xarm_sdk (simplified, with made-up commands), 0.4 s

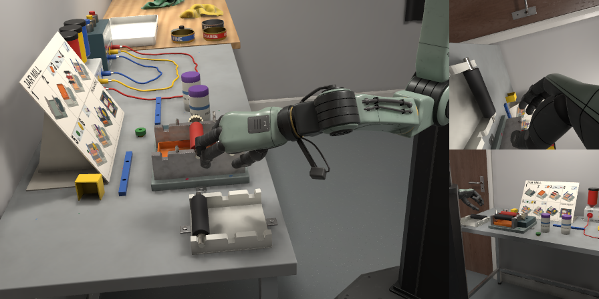R 530 -228 124, -12 -70 -70, 81 -48 34, 45, tips 20 24 149, 30 88 150, 8 88 150, -14 48 80. Base. Camera 1210 492 646, -62 -65 -45, -70 71 -5
arm.set_servo_cartesian([530.3, -227.6, 124.5, 154.2, 38.7, 42.3])
arm.set_gripper_position(330)
arm.move_thumb(19.9, 24.1, 148.5)
arm.move_index(30.2, 88.0, 150.0)
arm.move_middle(8.2, 87.9, 149.9)
arm.move_ring(-13.6, 48.1, 79.9)
base.move(0.0, 0.0, 0.0)

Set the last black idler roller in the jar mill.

arm.set_servo_cartesian([601.8, -190.9, 89.3, 157.2, 40.2, 35.9])
arm.set_gripper_position(332)
arm.move_thumb(19.9, 24.3, 148.5)
arm.move_index(30.3, 88.3, 150.4)
arm.move_middle(8.4, 88.6, 150.0)
arm.move_ring(-13.6, 48.1, 80.0)
